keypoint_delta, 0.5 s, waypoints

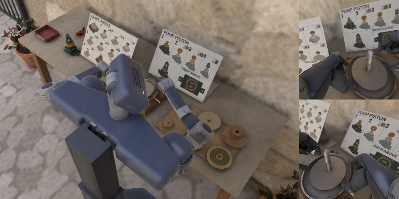R 33 1219 1114, -39 91 15, 36 0 93, 34, tips 15 13 125, 15 81 125, 6 44 74, -10 40 66, -21 39 60. L -104 1219 1164, 40 91 -15, -35 0 -94, 34, tips 15 -13 124, 15 -80 125, 6 -44 75, -10 -40 67, -21 -39 60. Base. Camera 1315, 0 76 65, 100 0 0

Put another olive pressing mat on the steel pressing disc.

R519398478502500502498500494t500500500i501499499m500500500l500500500 L517398476502500505498500496t500500500m500500500r500500500l500500500 B500500500
